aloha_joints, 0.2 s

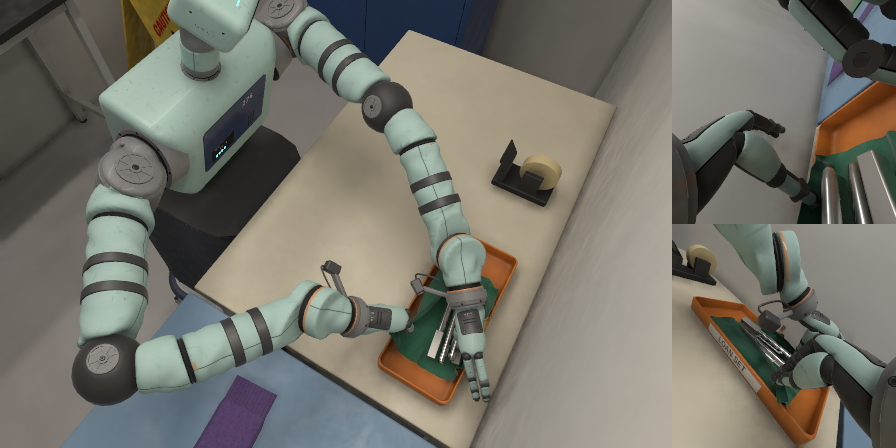R joints 80 74 -70 114 64 -40 73, 585 -143 58, 13 34 -93, 91 32 25, 0, tips 9 40 104, 15 39 104, 1 43 108. L joints 114 6 -128 35 51 11 69, 733 -159 60, 44 -29 -85, -44 75 -49, 81, tips 13 11 103, 18 -86 105, 4 -89 106. Torso joints 150. Base. Camera 654 -457 883, -28 44 -85, 85 52 -1
[1.994, 0.112, -2.229, 0.606, 0.892, 0.191, 1.210, 1.00, 0.013, 0.011, 0.103, 0.018, -0.086, 0.105, 0.004, -0.089, 0.106, 1.403, 1.292, -1.220, 1.989, 1.109, -0.699, 1.272, 0.00, 0.009, 0.040, 0.104, 0.015, 0.039, 0.104, 0.001, 0.043, 0.108, 0.150, 0.000, 0.000, 0.000]

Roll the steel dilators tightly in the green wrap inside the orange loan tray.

[1.975, 0.108, -2.214, 0.596, 0.888, 0.188, 1.192, 1.00, 0.013, 0.011, 0.104, 0.018, -0.089, 0.105, 0.004, -0.089, 0.106, 1.403, 1.291, -1.220, 1.989, 1.109, -0.699, 1.272, 0.00, 0.014, 0.053, 0.099, 0.016, 0.030, 0.100, 0.004, 0.034, 0.103, 0.150, 0.000, 0.000, 0.000]
